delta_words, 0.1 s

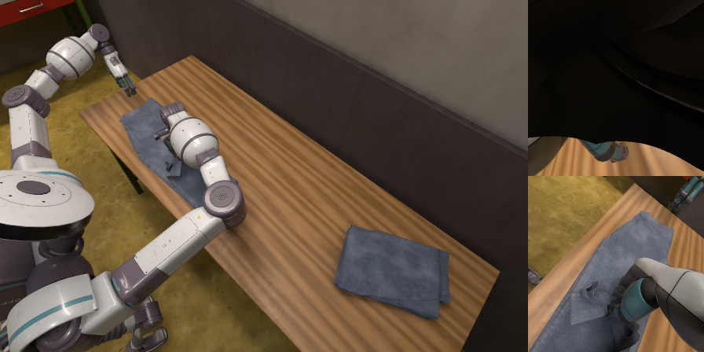R -333 1030 790, 29 91 -29, -65 41 64, 1, tips 21 45 153, 28 67 154, 5 65 154. L -664 994 1187, 1 100 0, -71 1 70, 68, tips 22 -14 153, 30 -102 155, 6 -103 155. Base. Camera 1102, 3 83 56, 100 -3 0

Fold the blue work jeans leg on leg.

R left 3 down 4 away 2 tipaway 0 close 1t504530487i500480492m501490494 L right 0 open 1t500500500i500500500m500501500
